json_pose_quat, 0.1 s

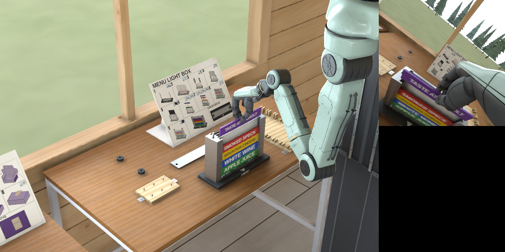R 81 -484 261, 4 -11 -99, 21 -97 11, 1, tips 19 46 148, 30 66 150, 8 66 150, -13 51 67. Base. Camera 1203 994 1344, -44 -73 -52, -86 52 -1
{"arm": {"position": [0.081, -0.484, 0.261], "rotation": [0.056, 0.992, 0.108, 0.012], "gripper": 0.001, "thumb": [0.019, 0.046, 0.148], "index": [0.030, 0.066, 0.150], "middle": [0.008, 0.066, 0.150], "ring": [-0.013, 0.051, 0.067]}, "base": [0.000, 0.000, 0.000]}

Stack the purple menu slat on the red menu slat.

{"arm": {"position": [0.080, -0.484, 0.258], "rotation": [0.054, 0.993, 0.108, 0.011], "gripper": 0.000, "thumb": [0.021, 0.059, 0.144], "index": [0.030, 0.060, 0.147], "middle": [0.007, 0.061, 0.147], "ring": [-0.013, 0.052, 0.067]}}
